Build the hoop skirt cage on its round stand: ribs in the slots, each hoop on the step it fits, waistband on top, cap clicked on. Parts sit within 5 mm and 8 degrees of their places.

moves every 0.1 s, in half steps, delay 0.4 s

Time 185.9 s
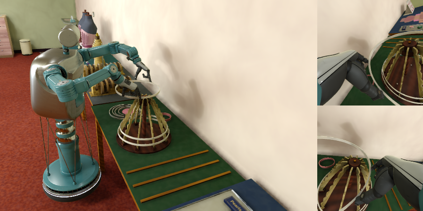C526 R468653586505594534599500485066t516489622i515597626m506543574e390619521 L478653658494594467401499515069t513509622i516393623m506457575e416613738

R536598479502490499500t503503500 L510598472500488500500
R530594487500490500500 L510594476500490500500
R521582494t499503500e522524517 L505580482498492499500e505542474
R511568501t498502501 L501566489i500497498
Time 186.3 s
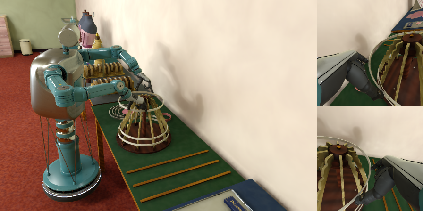C526 R478671575502594534600500494065t516490622i515597626m506543574e391625522 L482672648497594466400499506069t513509622i516393623m506457575e421621728

R504554505t503501501i502494501 L500554494i500498498
R500548506502498499500t504501501 L501548496i500498499
R498542507t500502500 L501540496500498500500i500498499
R498536507t503502500i501494501 L500534494
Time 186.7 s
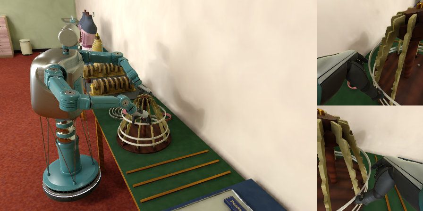C526 R483690571500594534600500499064t515491622i516597626m506543574e395631525 L483690644499594466400499501069t513509622i515393623m506457575e422630723

R498530507t501502500i502494502 L500528494
R498524507500498500500 L501522496
R500516506t503501501 L499516496
R498510509t505500501 L499510496
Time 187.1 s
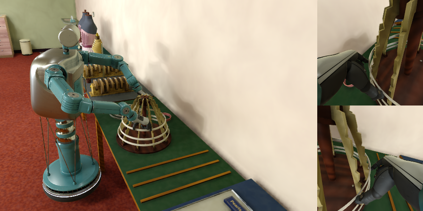C526 R484699571500594534600500499063t515491622i516596626m506543574e396635526 L484700644499594466400500501069t513509622i515394623m506457575e421636721

R498508509t504501500i501496500 L501504496i501496498
R498508509i501497500
Ri501498500 Li501495497
Rt504501500
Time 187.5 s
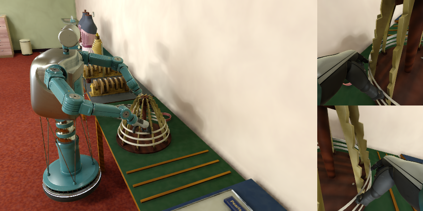C526 R484703571501594534600499499063t515491623i516595627m506543574e396636527 L483704644500594466400500500068t513509622i515394624m506457575e421638720

hold
Rt503501501 Li500495497
R498504507
R499504504 L501502498
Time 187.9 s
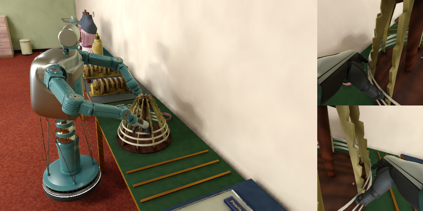C526 R484704571500594534600500500063t516491622i516596626m506543574e396636527 L483704644499594466400499500069t513509622i515393623m506457575e421638720

R499502498 L502500506i500499499
R497498490t503501500 L500496515i500501500
R492484481500502500500 L498492528i500501500e497486526
R487466477496504499500t499498500i500503500 L495488539t501500501
R473442487491508498500t497496500i499510498 L488494551500500500500t497503501i500498499
R458424506489512499500t497496500i499511497 L479502556
R447414520487514498500i499508498 L474508560500502500500t497503500
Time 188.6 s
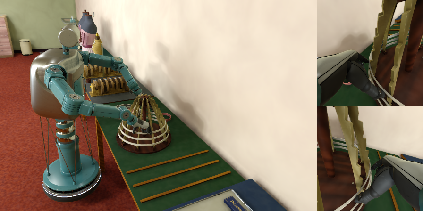C526 R483703570500594534600500500061t519492623i517594626m506543574e395635526 L483704647499594466400499500067t518508623i515396624m506457575e421637723

R444412529485514498500t499499500 L472512560
R445412541485516498500 L470516561e473498556
R444418550485516498500 L469516559500502500500
R445426562487514498500 L472514560
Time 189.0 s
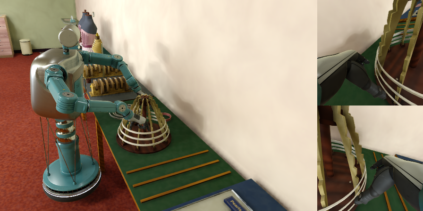C526 R477690568503596528600499493070t516488623i516603624m506543574e387629520 L480703657500594466400500500069t516511623i515399625m506457575e417636735

R447438574487512500500e540472522 L470516561501502502500
R450452586489510499500e559470539 L472514560
R453468595492508500500 L471514558500502500500
R457488602496506501500 L469514559
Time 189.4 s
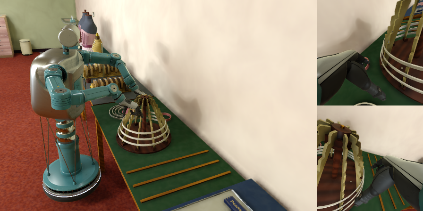C526 R465672577509598517598494482072t515488623i516606624m506543574e387624519 L474706670500594466400500502069t515512623i515399625m506457575e411637747

R462504603498504501500 L470516561500502500500
R467522601 L472514560501502502500
R473536600502498501500 L472514560501502502500e463488536
R476550597507496502500 L469514559500502500500e460488535
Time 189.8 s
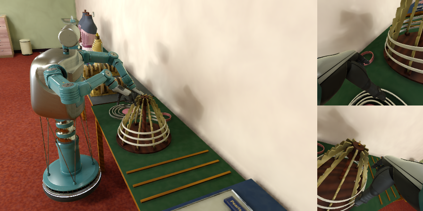C526 R454663595511599509596491475072t515488623i516606624m506543574e401619529 L467709683499594466400500503070t515512623i515399625m506457575e402637757

R477558592507496502500 L469514559500502500500
R477564586507496502500 L472514560500502500500
R480570581509494502500 L472514560
R481576578511492501500 L471514558500502500500
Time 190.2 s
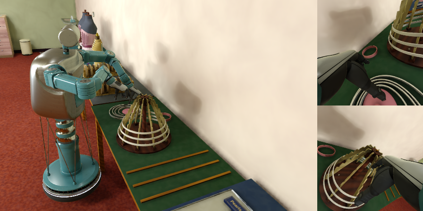C526 R448668616511599510596492474072t515488623i516606624m506543574e415623547 L461712696498594466400500504070t515512623i515399625m506457575e394635765

R482578574511492501500 L469514559
R484582572511492501500 L470516561501502502500
R484584567513490500500 L470516561
R483588563513490500500 L472514560500502500500
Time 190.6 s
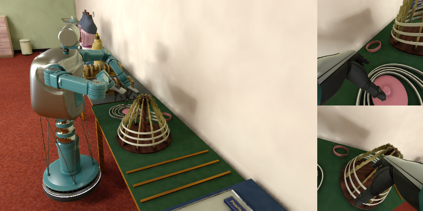C526 R443682635509598516597495478072t515488623i516606624m506543574e421633562 L455715709498594466400500505070t515512623i515399625m506457575e384634771

R483590561513490502500 L471514558
R483590557511490503500 L473516558500502500500
R486586550511492501500 L474518554
R490576538509494502500 L480526537
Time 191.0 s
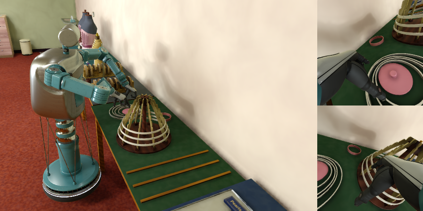C526 R439700651507597524599497484072t515488623i516606624m506543574e421645573 L448718722497594466400500507070t515512623i515399625m506457575e376632776

R495564524506496500500e495518524 L487532520
R499542511e504498520 L494528508501502502500
R501520504e505494511 L499516502
L502506499500500500500
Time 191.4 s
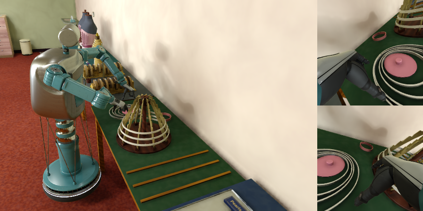C526 R436719663504595532599500490072t515488623i516606624m506543574e418656580 L443722734498594466400500508070t515512623i515399625m506457575e372630777

R499502498
hold
hold
hold
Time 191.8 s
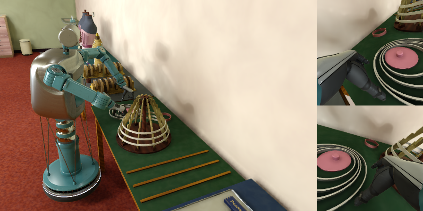C526 R435727665503594534600500491072t515488623i516606624m506543574e418656583 L441727735497594466400499509070t515512623i515399625m506457575e373631777

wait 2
R500502500 L500504500
R501508502e501496504 L499510498
R501518504e502494514 L499518498
R501526504e503492518 L499526498
R501526504e501496518 L499528496
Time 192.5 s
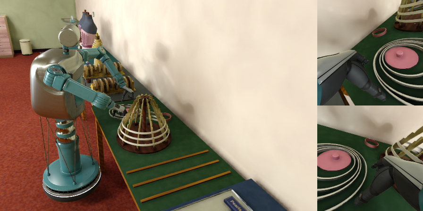C526 R435727665503594534600500491072t515488623i516606624m506543574e418656583 L441727735497594466400500509070t515512623i515399625m506457575e373632777

R500522508e501498518 L500522492
R501514510e501500516 L499514490
R501508512 L499508490
R500502513 L499502490
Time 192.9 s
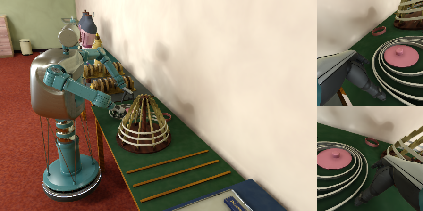C526 R435731666503594534600500491072t515488623i516606624m506543574e418655587 L441731735497594466400499509070t515512623i515399625m506457575e373636776

R500500508 L499498490i500495498
R500494506 L500496492i500494498
R500490506 L498492494i501494498
R499480504 L499480496
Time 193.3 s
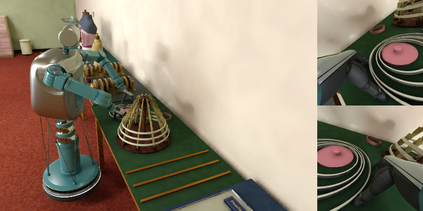C526 R436734668503594534600500491072t515488623i516606624m506543574e418656590 L441734733497594466400500508070t515512623i515399625m506457575e373639776

R499472502 L499472496i502497499
R501466502t502501500 L501468496t501500500
R501468502 L501468496i503498499
R501476502 L499478498
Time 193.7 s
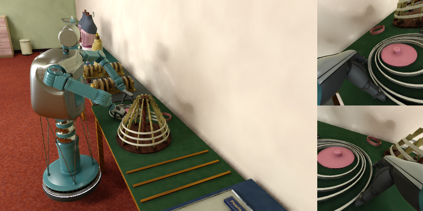C526 R436732669503594534600500491072t514487623i514606623m506543574e419655590 L441732732497594466400499508072t515512623i514394623m506457575e372638776

R501486502 L499488496
Ri502499501 L499494496
hold
Rt503501500i503498501 Li503497499
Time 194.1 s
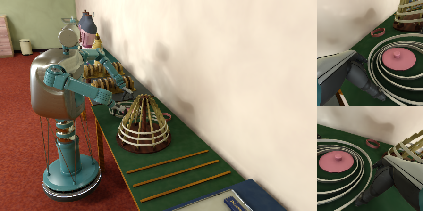C526 R436726669503594534600500491072t515488623i514606623m506543574e420651589 L441726732497594466400500508072t515512623i514394623m506457575e370634777

hold
hold
Rt503502500 Lt501499500
Rt503503501
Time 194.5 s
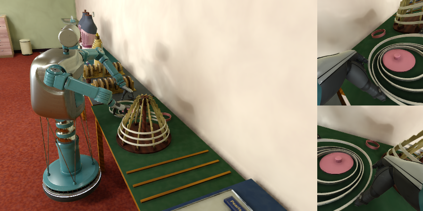C526 R436725669503594534600500490071t515488622i515605624m506543574e420651589 L441725732497594466400499508072t515513623i515395624m506457575e370634778

Rt502505501i502501500 Li503497499
R501494502i502502500 L500496492
R501486498 L501488489t501499500
R505464488500498500500t503503501 L500466479
R508438477500496500500 L501438468500500500500t501499500i503498499
R511416466502496499500 L504416457t502498500e487474506
R512404457502496499500 L506406448500500500500e491474505
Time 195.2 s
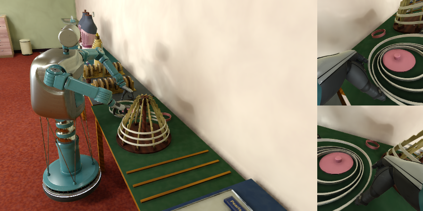C526 R436724668503594534600500490069t515490623i515606624m506543574e421650588 L441724732497594466400500508072t515512623i515394624m506457575e370633778

R513400452500496500500 L506402444498498501500t502496501e495476504
R514400450500496500500 L506402442
R516402447500496500500 L509402439498500501500i503499499
R517404445500496500500 L510404435500500500500
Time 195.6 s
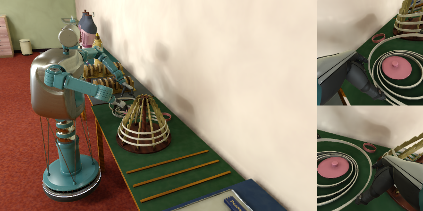C526 R437711662503594534600500492069t515490623i515606624m506543574e424639579 L442711726497594467400500507071t515511622i515394624m506457575e367629779

R519406442501496502500 L511406432500498500500i502498499
R520406440501496502500 L513408430i502498499
R523410435500496500500 L516412427498500501500i502497498
R524414433500496500500 L517414424498500501500e566464470
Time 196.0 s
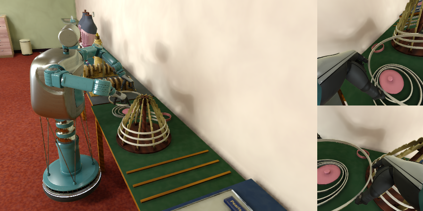C526 R441690650502594534600500494069t515490623i515606624m506543574e423624564 L444690714498594466400500504070t515510623i516394624m506457575e369625779

R525418430500496500500 L519418422t503498500i502497498e569458465
R527420428502496499500 L522422419499500498500i502497498e572454456
R529426423502496499500 L525428414499498498500i502497498e575458449
R533430420500496500500t503502501i502499501 L528432410e576458438
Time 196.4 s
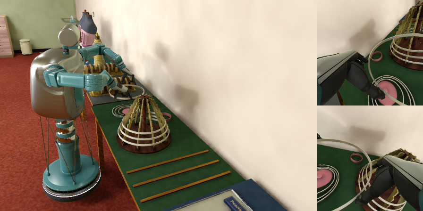C526 R445671637501594534600500496069t515491623i515606624m506543574e414611547 L447671701499594466400499502070t515510623i516394623m506457575e380620775

R537440414500496500500 L531440406i502497498e575458428
R541450411500496500500 L536450404498500501500
R546466409t504502500 L542466400498498501500
R550482408i503498501 L545480399
